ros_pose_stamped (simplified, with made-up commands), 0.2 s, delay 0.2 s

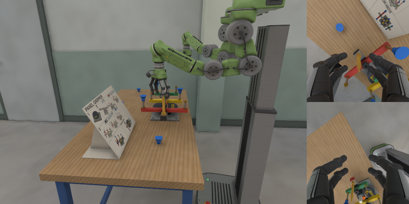R 397 -527 296, 0 0 -100, -94 34 0, 52, tips 18 -34 147, 18 34 147, -18 34 146, -18 -34 147. L 476 210 245, 0 -1 -100, 82 -57 0, 52, tips 19 34 147, 18 -34 146, -18 -34 147, -18 34 146. Base. Camera 228 1260 572, 25 -91 -33, -97 -25 -2
right_pose: {position: {x: 0.3967, y: -0.5272, z: 0.2960}, orientation: {x: 0.574, y: -0.819, z: -0.002, w: 0.001}}
right_gripper: {position: 0.0521}
right_thumb: {thumb_x: 0.0181, thumb_y: -0.0337, thumb_z: 0.1470}
right_index: {index_x: 0.0184, index_y: 0.0344, index_z: 0.1467}
right_middle: {middle_x: -0.0184, middle_y: 0.0340, middle_z: 0.1463}
right_ring: {ring_x: -0.0184, ring_y: -0.0337, ring_z: 0.1467}
left_pose: {position: {x: 0.4759, y: 0.2100, z: 0.2450}, orientation: {x: 0.887, y: 0.461, z: -0.002, w: 0.003}}
left_gripper: {position: 0.0518}
left_thumb: {thumb_x: 0.0185, thumb_y: 0.0340, thumb_z: 0.1465}
left_index: {index_x: 0.0184, index_y: -0.0338, index_z: 0.1464}
left_middle: {middle_x: -0.0184, middle_y: -0.0340, middle_z: 0.1468}
left_ring: {ring_x: -0.0184, ring_y: 0.0339, ring_z: 0.1462}
base: {forward: 0.0000, left: 0.0000, turn_left: 0.000}

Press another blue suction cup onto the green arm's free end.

right_pose: {position: {x: 0.3969, y: -0.5271, z: 0.2960}, orientation: {x: 0.574, y: -0.819, z: -0.001, w: 0.001}}
right_gripper: {position: 0.0522}
right_thumb: {thumb_x: 0.0181, thumb_y: -0.0340, thumb_z: 0.1470}
right_index: {index_x: 0.0184, index_y: 0.0347, index_z: 0.1467}
right_middle: {middle_x: -0.0184, middle_y: 0.0343, middle_z: 0.1463}
right_ring: {ring_x: -0.0184, ring_y: -0.0336, ring_z: 0.1465}
left_pose: {position: {x: 0.4573, y: 0.3094, z: 0.1673}, orientation: {x: 0.818, y: 0.575, z: -0.001, w: -0.001}}
left_gripper: {position: 0.0523}
left_thumb: {thumb_x: 0.0185, thumb_y: 0.0342, thumb_z: 0.1466}
left_index: {index_x: 0.0184, index_y: -0.0335, index_z: 0.1464}
left_middle: {middle_x: -0.0184, middle_y: -0.0341, middle_z: 0.1467}
left_ring: {ring_x: -0.0184, ring_y: 0.0343, ring_z: 0.1462}
base: {forward: -0.0001, left: 0.0000, turn_left: 0.000}
